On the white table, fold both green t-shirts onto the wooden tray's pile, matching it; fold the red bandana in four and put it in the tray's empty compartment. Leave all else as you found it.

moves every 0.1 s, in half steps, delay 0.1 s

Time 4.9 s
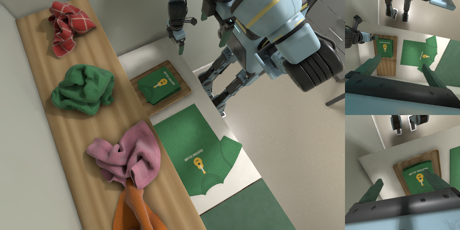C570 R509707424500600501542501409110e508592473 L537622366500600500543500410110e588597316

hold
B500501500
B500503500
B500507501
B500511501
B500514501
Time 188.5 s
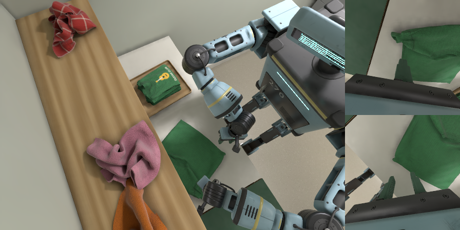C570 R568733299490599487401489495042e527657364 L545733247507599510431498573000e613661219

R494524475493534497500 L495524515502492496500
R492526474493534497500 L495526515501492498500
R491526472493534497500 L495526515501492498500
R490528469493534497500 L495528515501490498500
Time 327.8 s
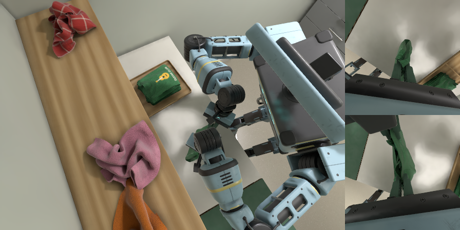C570 R545701308482594471413499550007e529673391 L531701284500600502413499550009e564663214

R481480551505484494500 L487480542505484494500e480486533
R479486554505482494500 L492484545507482494500e480492533
R481488555507482494500 L495488548507482494500e480498533
R483490556510482494500 L499490550508482493500e479500535
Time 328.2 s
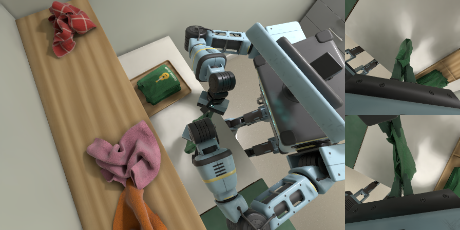C570 R541698319490596473408502539007e530672403 L529698293505600507408502539009e560660221

R482486558509482495500 L499486550509482495500e482496534
R484492559509482495500 L500490551509482495500e486496531
R484492559509482495500 L501490554509482495500
R484494559509482495500e517478548 L502494556509482495500
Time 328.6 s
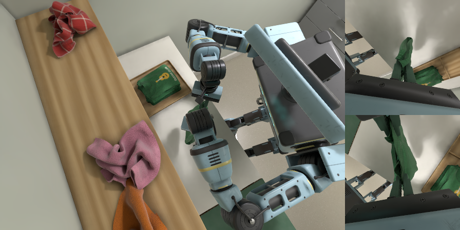C570 R537695331497597478404503527007e533672413 L529695304507599514404503527009e556660228

R483496560511482494500e517476552 L503496555510482494500
R484494561511482496500e519476549 L505492555511482496500
R485496559511482496500e521474545 L505494555511482496500
R485498559511482496500e521478541 L504496557511480496500
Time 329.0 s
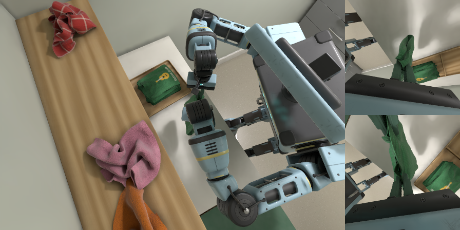C570 R534694344503599484401505514007e537668423 L529694316508597521401505514009e553660235

R485498559511480496500e522478539 L503496559511480496500
R487500560512480497500e522476537 L503500559511482496500
R489500561512482499500e526472539 L505498560510482498500
R491500562512482499500e525478536 L507498561510482498500e495474529
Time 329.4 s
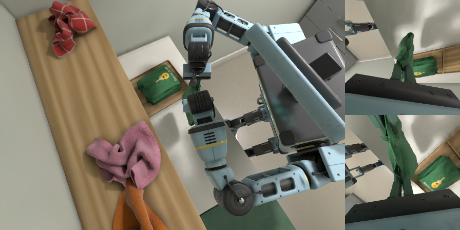C570 R531693357507599493400507500007e541663432 L530693329508595530400508501009e551660242

R493502561512484499500e522488533 L510500562510484498500e508416521
R496500560510484498500e525488532 L511500561510484498500e524372524
R499498559510484498500e529482533 L510496558512482499500e532368539
R499500559512484499500e531480532 L509498557512482499500e537386548
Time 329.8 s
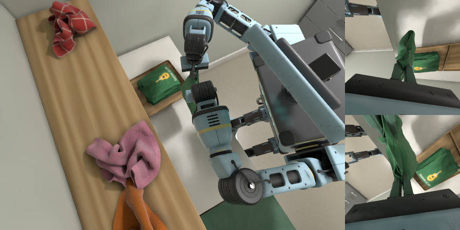C570 R530694370509600501401509489007e547659439 L532694342505593537401509489009e553645248

R499500559511484501500e531482532 L509500557510484498500e535410558
R501500560511484501500e531490532 L510500558509484500500e534428564
R502500561510484498500e532492531 L512500559509484500500e534440564
R503502559510484498500e533490529 L513500557509482500500e534448564
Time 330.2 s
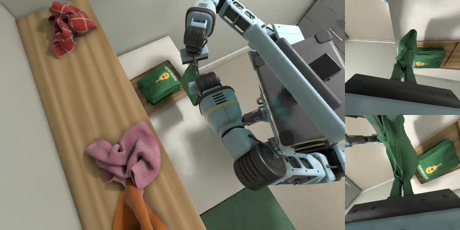C570 R530694383509599509403511478007e554655446 L535694355501590544403511479009e560625260

R504500557511484501500e531494528 L513500557509484500500e532458564
R503500546509488500500 L510500544507488499500e527470550
R503502530507492499500 L506500529505492498500e520482534
R501502516 L503500512504494500500
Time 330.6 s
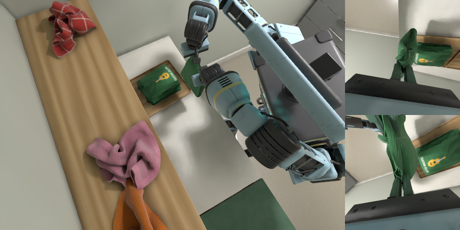C570 R531694393509598516406513470007e560655452 L537694366497587549406514470009e566617273

hold
hold
L499498497
hold
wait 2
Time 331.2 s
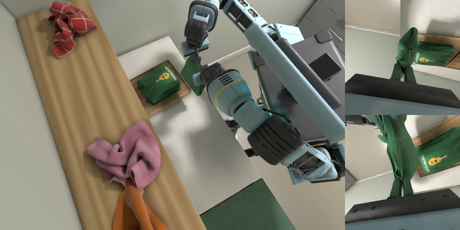C570 R531694394509598517406514469007e561655453 L538694368496587550406514468009e567616276

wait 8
B500499501
B500496503
B500491507
B500485510
B500481514
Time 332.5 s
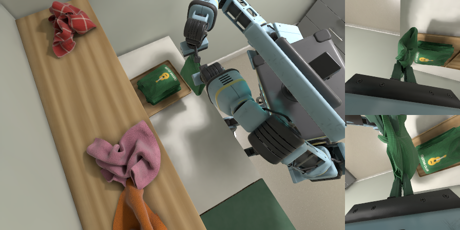C570 R530693395509598517406514467007e559655453 L537694368495586550407514467009e568616277

B500477517
B499473520
B499470522
B500467524
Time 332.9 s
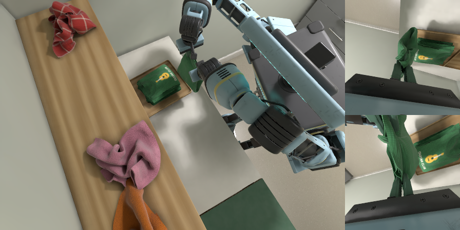C570 R525694400508598518408514463007e552655459 L533694373493586550408514462009e569616283

B501465526
B500463527
B500463527
B500462528
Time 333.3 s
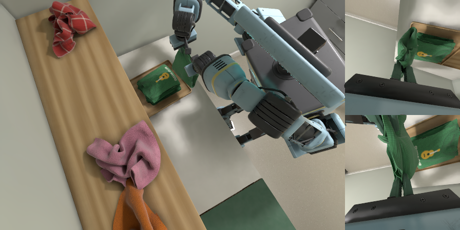C570 R517694406506598518412514456007e540655467 L527694380489587549412514455009e570616292

B500463528
B500464526
R498500499 B500466525
R498500499500500500497 B500469523
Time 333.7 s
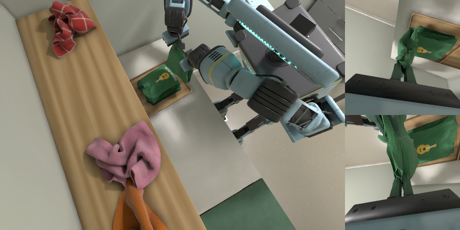C570 R508694412505598518415514449007e526655474 L521694387485587548416514448009e571616302

B500472521
R501500498 B500474519
B500478516
B500483513
